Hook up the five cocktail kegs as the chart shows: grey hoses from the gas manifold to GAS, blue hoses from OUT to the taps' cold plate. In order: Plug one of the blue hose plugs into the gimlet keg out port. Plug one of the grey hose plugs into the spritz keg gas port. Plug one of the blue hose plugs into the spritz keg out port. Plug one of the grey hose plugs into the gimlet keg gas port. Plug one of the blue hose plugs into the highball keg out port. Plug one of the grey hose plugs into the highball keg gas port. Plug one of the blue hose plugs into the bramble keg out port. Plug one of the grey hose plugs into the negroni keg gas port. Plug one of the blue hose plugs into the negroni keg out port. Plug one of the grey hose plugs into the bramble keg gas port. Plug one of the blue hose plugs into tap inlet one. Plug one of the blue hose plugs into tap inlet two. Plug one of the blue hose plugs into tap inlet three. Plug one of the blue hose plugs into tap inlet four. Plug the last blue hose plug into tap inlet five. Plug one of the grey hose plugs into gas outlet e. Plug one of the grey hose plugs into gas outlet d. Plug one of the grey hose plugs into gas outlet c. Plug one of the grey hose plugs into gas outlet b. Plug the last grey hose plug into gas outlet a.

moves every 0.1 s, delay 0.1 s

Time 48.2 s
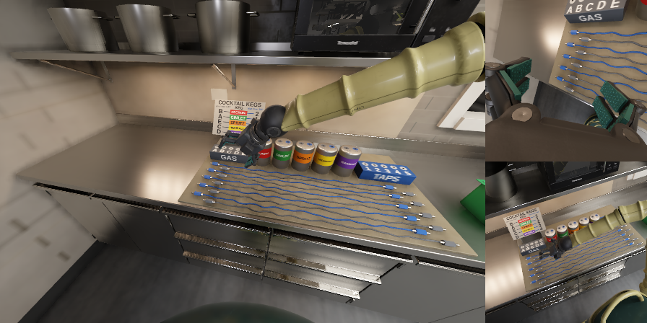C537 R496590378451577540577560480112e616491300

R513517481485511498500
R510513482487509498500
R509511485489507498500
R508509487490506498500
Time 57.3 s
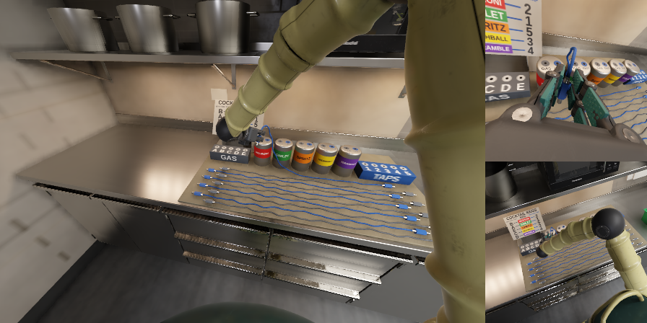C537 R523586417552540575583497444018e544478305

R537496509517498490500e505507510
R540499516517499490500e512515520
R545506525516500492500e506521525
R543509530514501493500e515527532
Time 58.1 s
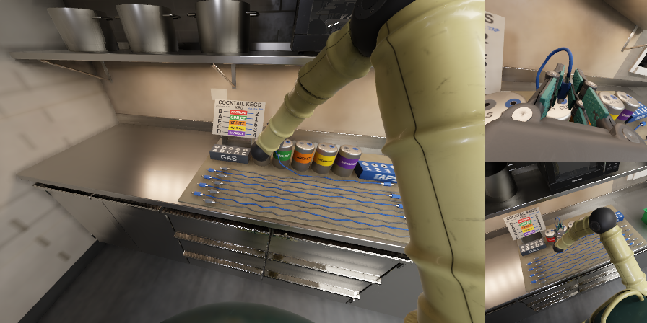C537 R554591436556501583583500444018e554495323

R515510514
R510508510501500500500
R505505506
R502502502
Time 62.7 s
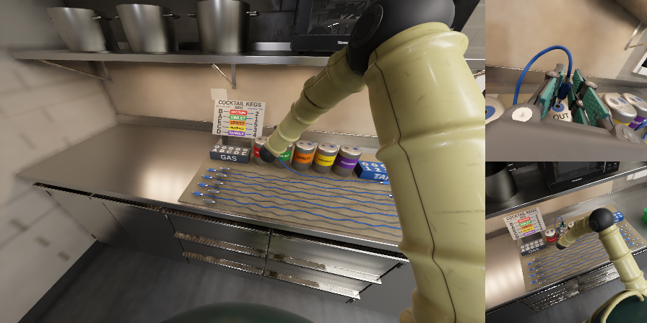C537 R561596442556500583583500444018e558500328

R500500499
R500499499
hold
hold
hold
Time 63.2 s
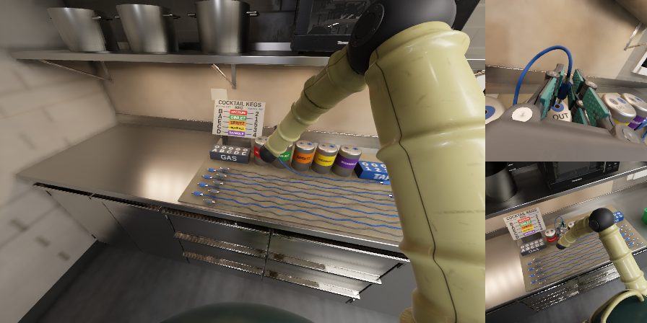C537 R561596442556500583583500444018e558500328

hold
R500501499
R500503500
R500505500
R499506500
R499506500e495503503
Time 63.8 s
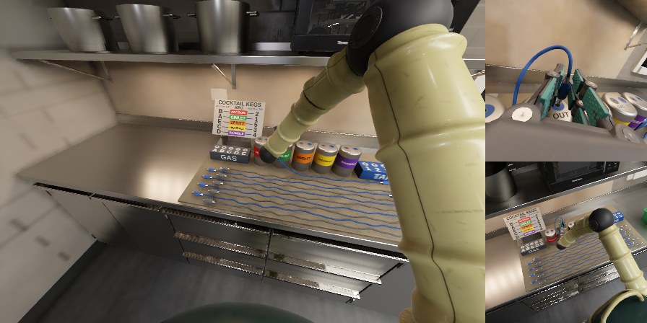C537 R561597442556500583583500444018e558501329

R500507500
R500507499
R500505499
hold
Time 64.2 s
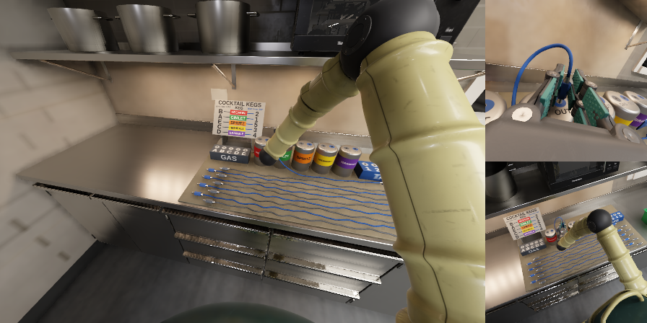C537 R561600442556498583583500444018e557503330

hold
hold
hold
hold
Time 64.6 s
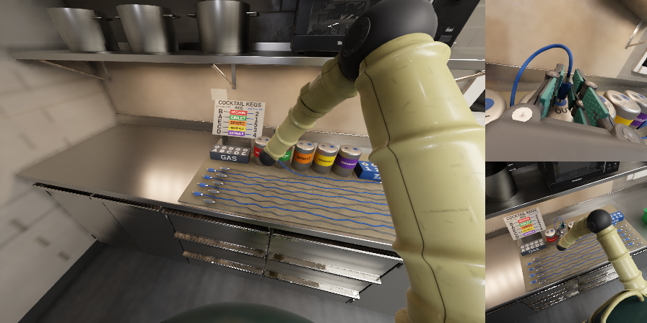C537 R561600442556499583583500444018e557503330

R500502499
R500506499
R500510499
R500513499
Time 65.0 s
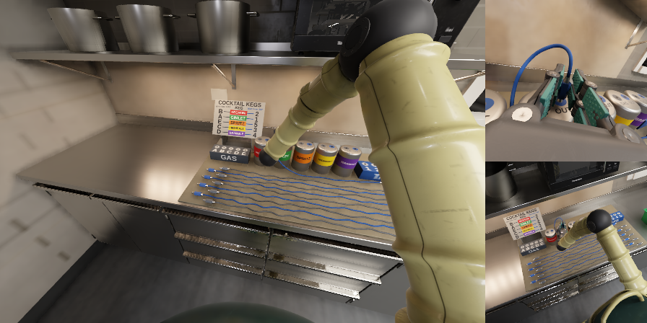C537 R561601442556499583583501444018e557504331

R500513499
hold
R501509499
hold
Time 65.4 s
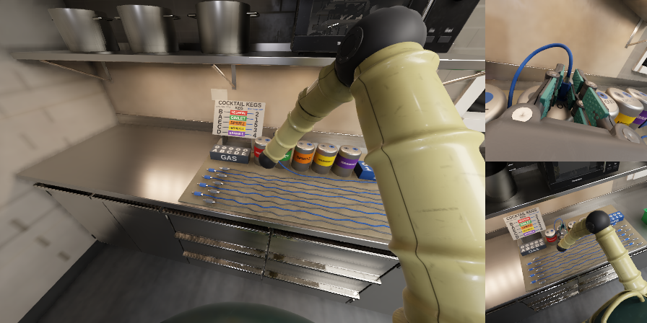C537 R561603442556497583583500444018e557506333

hold
hold
hold
hold
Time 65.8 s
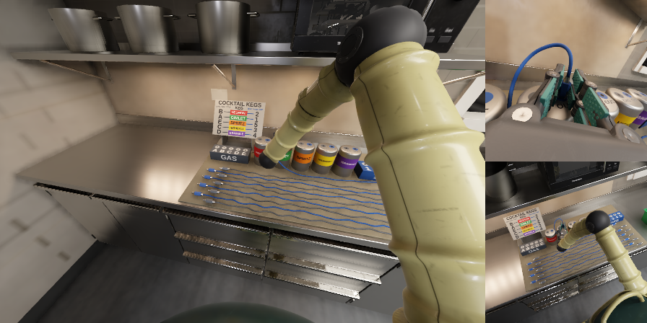C537 R561603442556497583583501444018e557506333

hold
hold
hold
R501504499
R502500499
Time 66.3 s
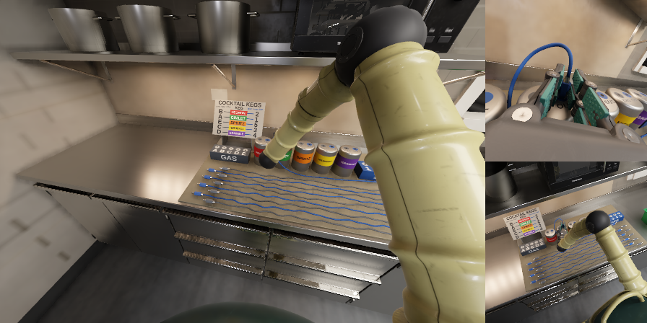C537 R561603442556497583583501444018e557505332

R502498499
R500497499
R501497499
hold
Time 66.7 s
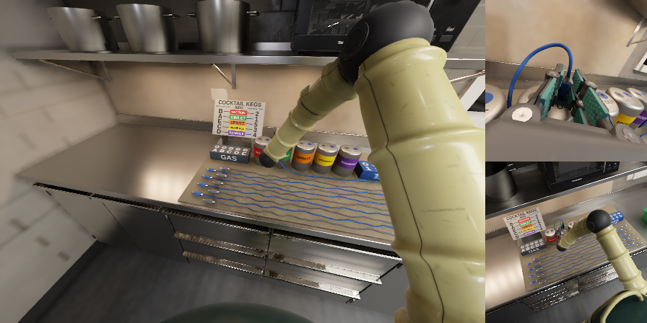C537 R561602442556500583583500444018e558504331

hold
R500497499500501499511
hold
hold
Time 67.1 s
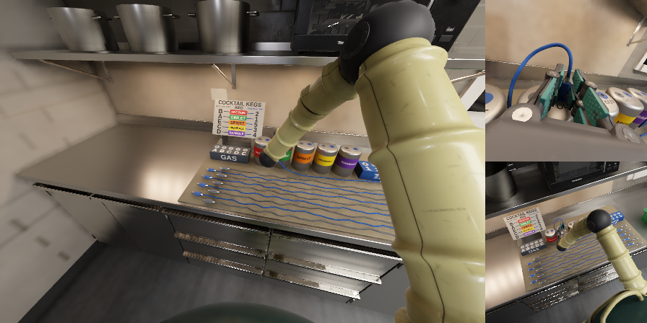C537 R561602442556499583583500444026e558504331

hold
R496498495499499500500
R490493485e494487490
R484484473496497499500e491476481
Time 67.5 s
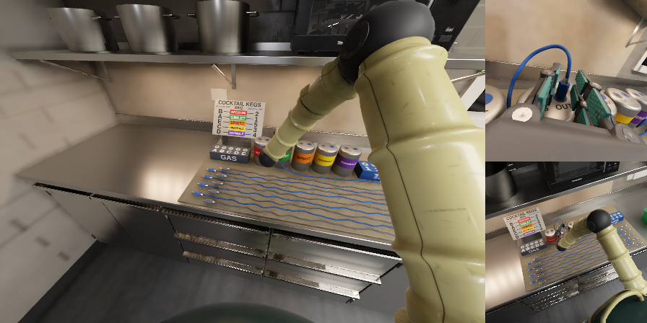C537 R560601440556500583583500444029e556502329

R479477464492495497500
R482474460489492495500
R489477459487490493500e504458458
R498483459486489492500e507461457
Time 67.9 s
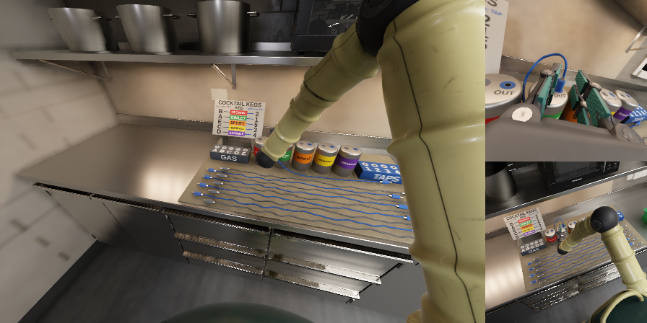C537 R553592425548508587587488453029e556485314

R505491459485489492500e512466459
R512497460485489492500e518471461
R521501461485490492500e523475463
R528504464485490492500e528479465
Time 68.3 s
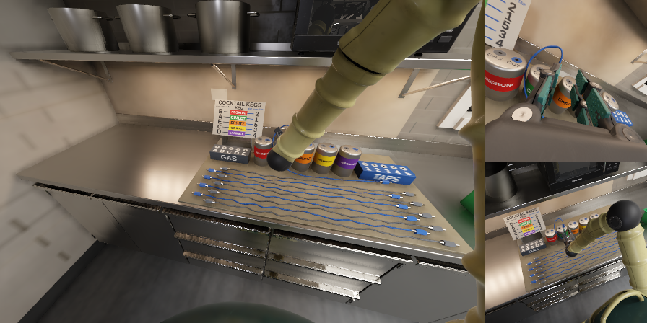C537 R556589408535521591591469472029e563472298

R534506466485489492500e532482466
R540508468485490492500e534485466
R545508471485490492500e535488466
R548507475485490492526
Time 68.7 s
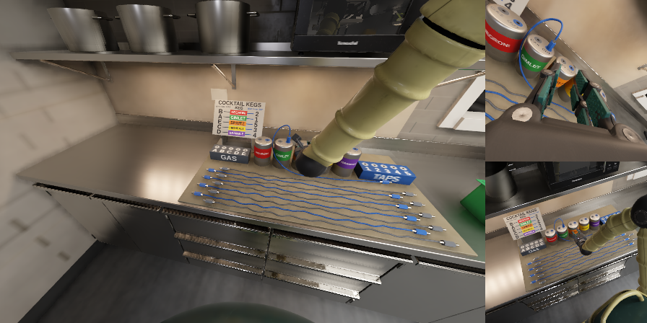C537 R572592394525537589589454494029e578466284

R550506478485491492500
R551506481484492493500e528494469
R553507483484492493500e524495472
R554507485485491493500e522498477
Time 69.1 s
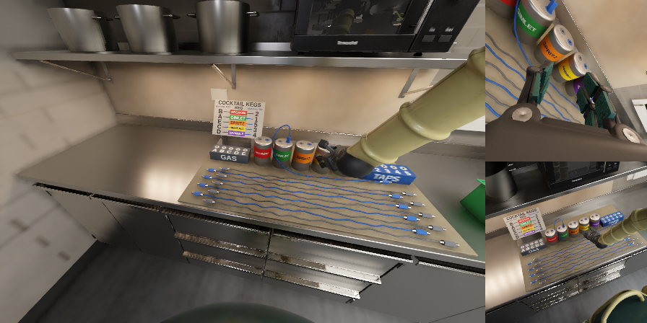C537 R594595385519554582582445517055e593463271

R555507487485491494500
R555507489484491495500
R554507491484491495500
R554508493484491494500
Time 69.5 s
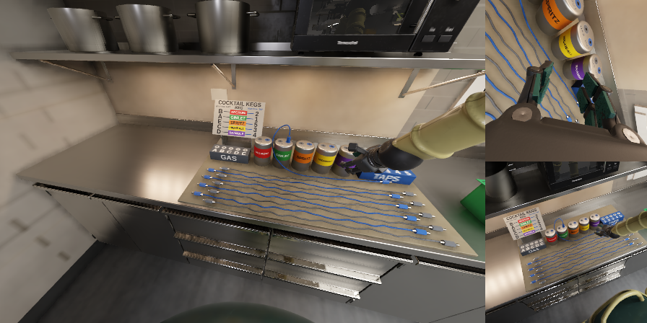C537 R618598379513570570573445541055e604465263

R555509495484490495500
R555510497484490496500
R555511499484490496500
R553512502484489496500e524518516
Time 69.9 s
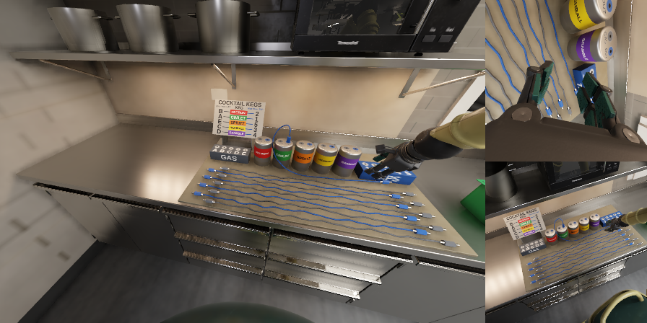C537 R642602377509584554561453564055e614470266

R552512503484489496500e528522517
R553514504485489497500e528525520
R551516506485489498500e527529525
R550519508485488499500
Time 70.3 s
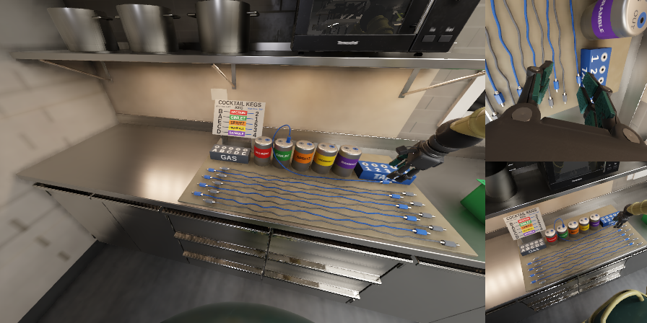C537 R665608379505594534546467582055e627481274

R549522508485488499500
R545525509486489499500
R539528509487489500500
R531530507489491501500
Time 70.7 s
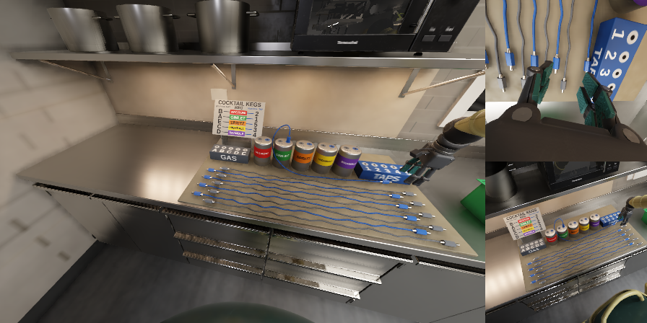C537 R685618383501599513530487594055e637498288

R522529504491493500500
R512525503494495500500e509525518
R504518502497497500500
R500511501
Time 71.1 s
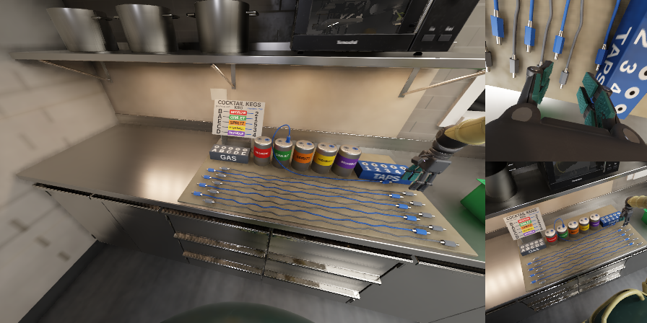C537 R694630384499600500521500598055e642510296

hold
hold
R499499499
hold
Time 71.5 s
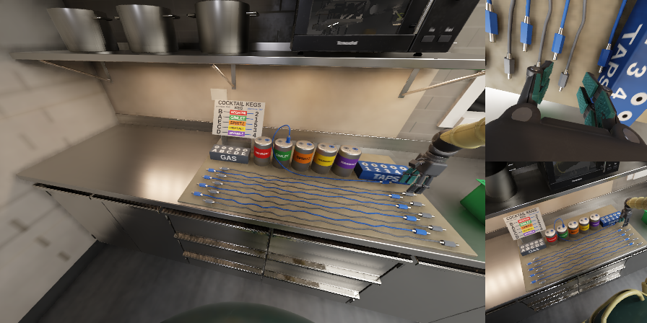C537 R694632385499600500520500598055e642511297

hold
R500505500500500500474
R501512500
R501517499
